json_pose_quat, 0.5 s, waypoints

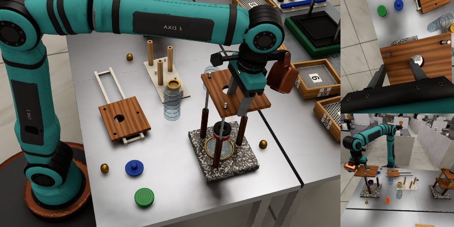R 501 -402 295, -13 5 -99, 35 94 0, 61. Base. Camera -37 -847 1008, 39 54 -75, 81 -59 0
{"arm": {"position": [0.501, -0.402, 0.295], "rotation": [0.069, -0.175, -0.982, -0.011], "gripper": 0.061}, "base": [0.000, 0.000, 0.000]}

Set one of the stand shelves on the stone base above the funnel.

{"arm": {"position": [0.501, -0.402, 0.192], "rotation": [0.068, -0.175, -0.982, -0.012], "gripper": 0.050}}
